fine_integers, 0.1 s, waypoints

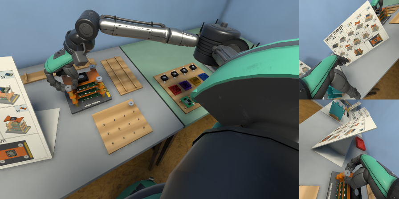R 507 -127 120, 1 1 -100, 57 82 1, 15, tips 14 32 124, 23 62 125, 7 62 125, -10 40 61, -21 39 55. L 383 371 214, 0 0 -100, -88 48 0, 96, tips 15 12 123, 21 -106 124, 4 -106 125, -13 -107 122, -28 -104 102. Base. Head -46 46. Camera 111 -58 484, 39 -50 -78, -71 -70 9
50739,-12683,11959,9261,29906,183,1489,1373,3227,12422,2328,6231,12544,667,6202,12487,-1009,4020,6142,-2059,3919,5482,38264,37140,21353,16077,-26968,-33,9600,1513,1200,12309,2106,-10567,12423,400,-10620,12530,-1250,-10689,12154,-2811,-10440,10220,0,0,0,-7992,8038

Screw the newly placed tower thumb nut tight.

50767,-12608,11946,15458,27203,121,2,1566,3874,12221,2328,5980,12444,648,5948,12390,-1022,4030,5979,-2066,3973,5290,38373,37132,21357,16119,-27026,-18,9600,1513,1200,12309,2106,-10567,12423,401,-10621,12530,-1250,-10690,12154,-2811,-10440,10220,19,10,6,-7960,8031
